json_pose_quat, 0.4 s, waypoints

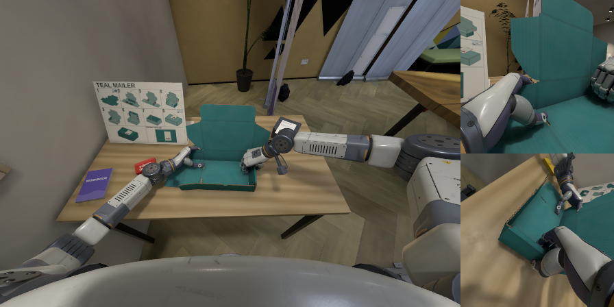R 489 -98 810, 9 -8 -99, 3 100 -8, 16, tips 13 33 123, 20 64 124, 4 63 124, -12 62 121, -28 64 109. L 559 129 809, 17 -81 -56, -87 14 -47, 46, tips 15 -17 125, 21 -78 126, 4 -77 125, -13 -78 121, -28 -80 109. Base. Head 0 52. Camera 123 0 1400, 62 0 -79, 0 -100 0
{"right": {"position": [0.489, -0.098, 0.810], "rotation": [0.046, 0.013, 0.998, -0.042], "gripper": 0.016, "thumb": [0.013, 0.033, 0.123], "index": [0.020, 0.064, 0.124], "middle": [0.004, 0.063, 0.124], "ring": [-0.012, 0.062, 0.121], "little": [-0.028, 0.064, 0.109]}, "left": {"position": [0.559, 0.129, 0.809], "rotation": [0.176, 0.490, -0.734, 0.436], "gripper": 0.046, "thumb": [0.015, -0.017, 0.125], "index": [0.021, -0.078, 0.126], "middle": [0.004, -0.077, 0.125], "ring": [-0.013, -0.078, 0.121], "little": [-0.028, -0.080, 0.109]}, "base": [0.000, 0.000, 0.000], "head": [0.001, 0.907]}

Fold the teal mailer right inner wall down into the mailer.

{"right": {"position": [0.496, -0.097, 0.804], "rotation": [0.119, 0.009, 0.990, -0.073], "gripper": 0.024, "thumb": [0.013, 0.028, 0.123], "index": [0.020, 0.068, 0.124], "middle": [0.004, 0.067, 0.124], "ring": [-0.012, 0.066, 0.121], "little": [-0.028, 0.068, 0.109]}, "left": {"position": [0.559, 0.129, 0.803], "rotation": [0.174, 0.490, -0.734, 0.436], "gripper": 0.023, "thumb": [0.016, -0.027, 0.123], "index": [0.021, -0.071, 0.125], "middle": [0.004, -0.074, 0.125], "ring": [-0.013, -0.074, 0.121], "little": [-0.028, -0.076, 0.109]}}
